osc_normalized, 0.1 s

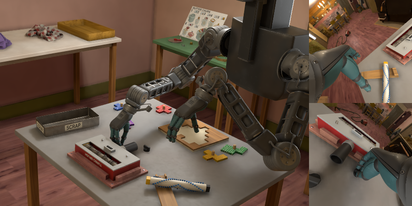R 493 -303 24, 0 0 -100, 98 17 0, 5, tips 15 36 124, 25 56 126, 6 56 125, -10 43 56. L 479 119 262, 0 0 -100, -100 0 0, 96, tips 15 12 123, 21 -106 124, 4 -106 125, -13 -107 122. Base. Camera 1324 1178 947, -51 -76 -39, -84 54 6

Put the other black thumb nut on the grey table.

[0.001, 0.000, 0.007, 0.000, 0.000, 0.000, 1.00, -0.014, -0.056, 0.024, 0.004, 0.029, 0.012, 0.004, 0.024, 0.012, 0.000, 0.000, 0.000, 0.000, 0.000, 0.000, 0.000, 0.000, 0.000, -1.00, 0.000, 0.000, 0.000, 0.000, 0.000, 0.000, 0.000, 0.000, 0.000, 0.000, 0.000, 0.000, 0.000, 0.000, 0.000]
